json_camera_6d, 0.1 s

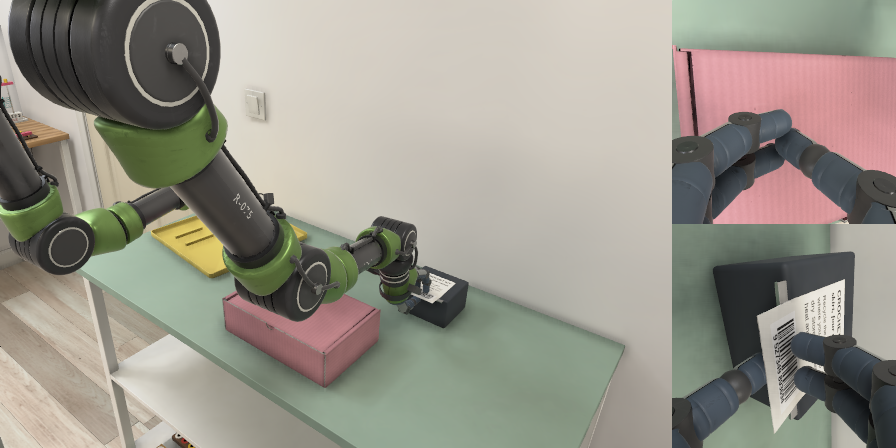R 185 154 1188, 47 28 84, 40 -91 8, 10, tips 0 -14 145, 12 13 146, -12 13 146. L -132 77 1178, 49 79 36, 64 -5 -77, 0, tips 0 4 144, 12 -4 146, -12 -6 146. Base. Camera 1553, 2 -89 -45
{"right": {"position": [0.185, 0.154, 1.188], "rotation": [-0.788, -0.291, 0.543, 0.395, -0.915, 0.083], "gripper": 0.010, "thumb": [0.000, -0.014, 0.145], "index": [0.012, 0.013, 0.146], "middle": [-0.012, 0.013, 0.146]}, "left": {"position": [-0.132, 0.077, 1.178], "rotation": [0.588, -0.607, 0.535, 0.641, -0.054, -0.766], "gripper": 0.000, "thumb": [0.000, 0.004, 0.144], "index": [0.012, -0.004, 0.146], "middle": [-0.012, -0.006, 0.146]}, "base": [0.000, 0.000, 0.000]}

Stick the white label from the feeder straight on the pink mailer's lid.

{"right": {"position": [0.185, 0.151, 1.186], "rotation": [-0.788, -0.291, 0.543, 0.395, -0.915, 0.083], "gripper": 0.002, "thumb": [0.000, -0.010, 0.145], "index": [0.012, 0.009, 0.147], "middle": [-0.012, 0.008, 0.147]}, "left": {"position": [-0.132, 0.077, 1.178], "rotation": [0.588, -0.607, 0.535, 0.641, -0.054, -0.766], "gripper": 0.000, "thumb": [0.000, 0.002, 0.144], "index": [0.012, -0.003, 0.146], "middle": [-0.012, -0.006, 0.146]}, "base": [0.000, 0.000, 0.000]}
